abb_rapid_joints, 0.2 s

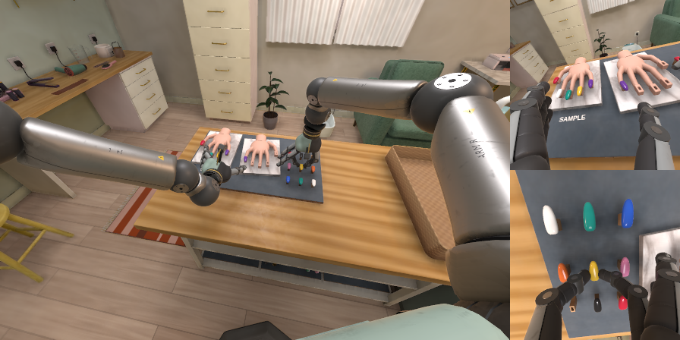R joints 103 32 -123 67 -68 21 57, 655 -310 870, 2 4 -100, 37 93 5, 10, tips 0 -15 144, 23 91 138, 0 12 146, -23 91 138. L joints 106 14 -132 108 -21 -58 -140, 668 -6 930, 88 -24 -41, -37 -88 -29, 126, tips 0 76 145, 23 -74 147, 0 -74 147, -23 -74 147. Torso joints 685. Camera 136 -17 1414, 69 -14 -71, -19 -98 0
T_ROB_R: MoveAbsJ [103.4,32.3,-122.8,66.7,-67.7,21.4,57.2], vmax, fine, tool0;
T_ROB_R: g_MoveTo 9.7;
T_ROB_R: Set_thumb [0.0,-15.5,144.4];
T_ROB_R: Set_index [23.0,91.0,138.5];
T_ROB_R: Set_middle [0.0,11.9,145.7];
T_ROB_R: Set_ring [-23.0,90.9,138.4];
T_ROB_L: MoveAbsJ [106.1,14.4,-132.3,107.9,-20.7,-58.1,-140.3], vmax, fine, tool0;
T_ROB_L: g_MoveTo 126.1;
T_ROB_L: Set_thumb [0.0,75.8,145.0];
T_ROB_L: Set_index [23.0,-74.0,146.6];
T_ROB_L: Set_middle [0.0,-74.0,146.6];
T_ROB_L: Set_ring [-23.0,-74.0,146.6];
Set_torso [685.2];

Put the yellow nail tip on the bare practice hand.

T_ROB_R: MoveAbsJ [104.8,32.3,-122.4,67.1,-69.2,22.0,57.1], vmax, fine, tool0;
T_ROB_R: g_MoveTo 0.0;
T_ROB_R: Set_thumb [0.0,-10.4,142.6];
T_ROB_R: Set_index [23.0,85.0,142.4];
T_ROB_R: Set_middle [0.0,5.0,143.1];
T_ROB_R: Set_ring [-23.0,83.8,142.4];
T_ROB_L: Set_thumb [0.0,76.4,144.3];
